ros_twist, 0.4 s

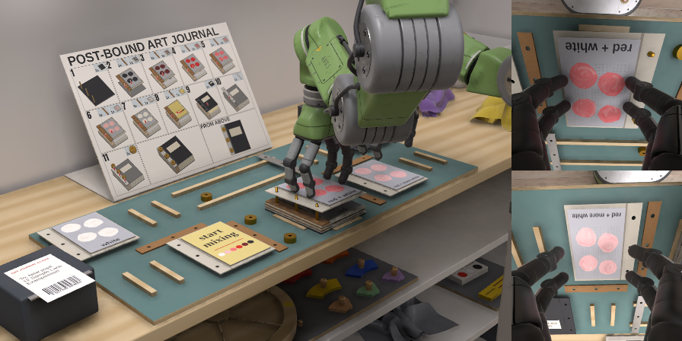R 397 -210 85, 0 0 -100, 0 100 0, 75, tips 19 -46 147, 18 46 147, -18 46 147, -18 -46 147. L 394 -15 66, 0 0 -100, -1 100 0, 67, tips 18 41 146, 18 -42 146, -18 -42 147, -18 43 147. Base. Camera -495 939 626, 69 -62 -38, -67 -74 -2

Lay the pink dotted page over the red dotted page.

right_twist: {linear: {x: 0.000, y: 0.001, z: 0.000}, angular: {x: 0.00, y: 0.00, z: 0.00}}
right_gripper: {position: 0.076}
right_thumb: {thumb_x: 0.000, thumb_y: 0.000, thumb_z: 0.000}
right_index: {index_x: 0.000, index_y: 0.000, index_z: 0.000}
right_middle: {middle_x: 0.000, middle_y: 0.000, middle_z: 0.000}
right_ring: {ring_x: 0.000, ring_y: 0.000, ring_z: 0.000}
left_twist: {linear: {x: 0.000, y: 0.001, z: -0.030}, angular: {x: 0.00, y: 0.00, z: 0.00}}
left_gripper: {position: 0.052}
left_thumb: {thumb_x: 0.000, thumb_y: 0.000, thumb_z: 0.000}
left_index: {index_x: 0.000, index_y: 0.000, index_z: 0.000}
left_middle: {middle_x: 0.000, middle_y: 0.000, middle_z: 0.000}
left_ring: {ring_x: 0.000, ring_y: 0.000, ring_z: 0.000}
cmd_vel: {linear: {x: 0.000, y: 0.000}, angular: {z: 0.000}}
